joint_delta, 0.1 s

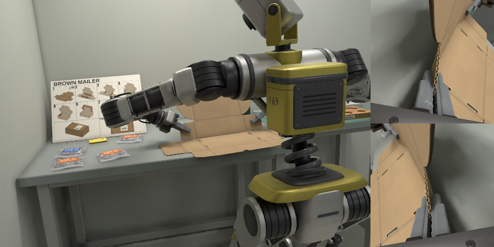R joints 56 49 -64 84 124 -60 -48, 488 -124 46, 2 86 -51, 88 -26 -39, 2. L joints 58 58 -70 85 133 -60 -55, 480 181 46, 6 -85 -52, -87 -30 39, 2. Torso joints 337. Base. Camera -792 494 386, 95 -23 -23, -25 -97 -7

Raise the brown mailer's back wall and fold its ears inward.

R491480513459530468335498 L476476536457517457344498 T498 B500500500
